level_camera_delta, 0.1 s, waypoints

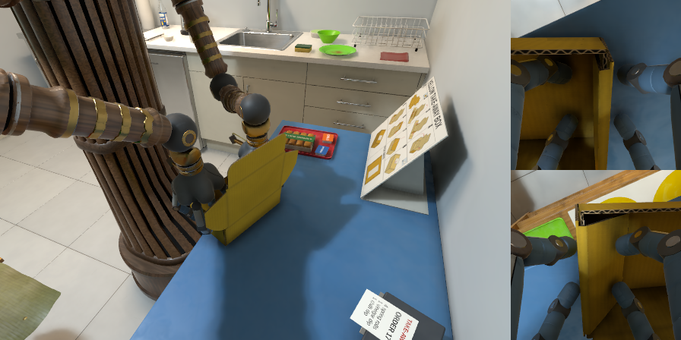R -147 573 530, 9 99 9, 100 -9 1, 64, tips 0 -42 178, 43 0 179, 0 42 178, -42 0 179. L -4 605 674, 3 100 3, -1 -3 100, 72, tips 0 45 179, 47 -1 179, -1 -47 179, -46 0 179. Base. Camera 1408, -2 62 78, 100 3 0

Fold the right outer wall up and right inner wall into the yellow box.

R501522500489500510499t500500500i500500500m499500501r500500500 L500508501502499498502t500500500i503500502m498499501r500500500 B500500500
